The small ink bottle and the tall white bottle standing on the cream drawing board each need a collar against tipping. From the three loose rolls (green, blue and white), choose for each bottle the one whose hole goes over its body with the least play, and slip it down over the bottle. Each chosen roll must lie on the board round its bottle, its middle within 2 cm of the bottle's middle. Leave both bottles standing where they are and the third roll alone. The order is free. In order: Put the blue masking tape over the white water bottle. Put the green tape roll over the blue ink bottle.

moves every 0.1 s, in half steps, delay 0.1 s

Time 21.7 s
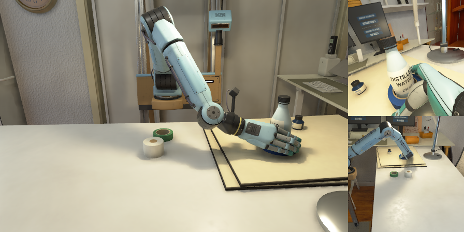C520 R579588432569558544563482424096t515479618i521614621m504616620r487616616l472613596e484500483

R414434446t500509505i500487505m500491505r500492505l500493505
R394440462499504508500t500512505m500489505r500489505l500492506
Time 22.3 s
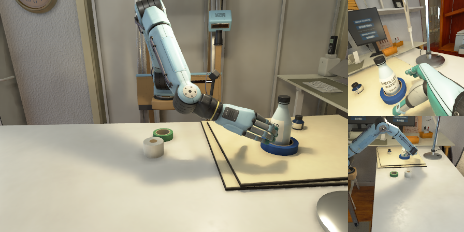C520 R558575426567563539560485421095t515491624i521599626m504603625r488603621l472601604e477489493

R373496574494520527500t500502500i500506498m500499500l500501500
R375502574494520527500t500506502i500504499m500499500l500498501
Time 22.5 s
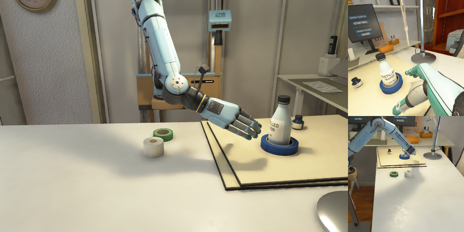C520 R547574430565568534556487418092t515491624i521596627m504601626r488602621l472602603e475482501

R375506574492522527500t500501500i501506498r500499500l500502499
R375510574493522525500t500501500l500501500
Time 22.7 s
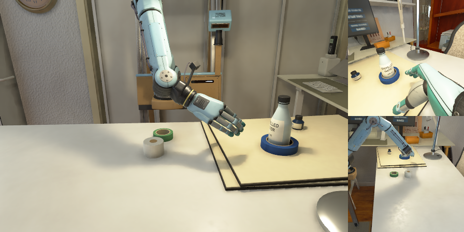C520 R537574435562573530552490415091t515494625i520598627m504601625r488602621l472602604e474476509

R375514576495520526500t500504501i500503499m500499500l500499501
R375516574495520526500t500499500i500504499l500501500
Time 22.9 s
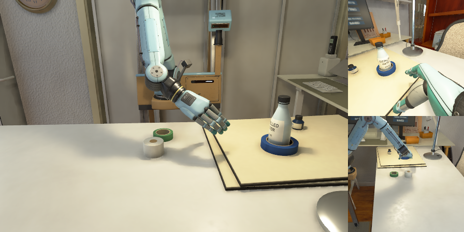C520 R527575441558578524547492412090t515494625i521599626m504601626r488601621l472603603e473472517

R375518574494520527500t500499500i500504499m500501500l500499501
R377518572494520527500t500503500i500502499m500499500l500498501
